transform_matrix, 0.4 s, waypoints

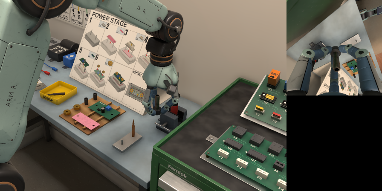R 434 62 145, 0 0 -100, -64 77 0, 18, tips 0 -14 146, 17 11 146, -15 8 146. Base. Camera -31 -481 641, 51 67 -54, 81 -59 3
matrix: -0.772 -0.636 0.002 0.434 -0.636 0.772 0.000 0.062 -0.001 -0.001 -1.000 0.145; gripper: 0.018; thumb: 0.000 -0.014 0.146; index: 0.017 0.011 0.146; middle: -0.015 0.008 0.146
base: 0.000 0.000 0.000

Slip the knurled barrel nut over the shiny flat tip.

matrix: -0.394 -0.919 -0.008 0.503 -0.919 0.394 0.003 0.091 0.001 0.008 -1.000 0.221; gripper: 0.004; thumb: 0.000 0.000 0.138; index: -0.002 -0.001 0.135; middle: 0.003 -0.001 0.136
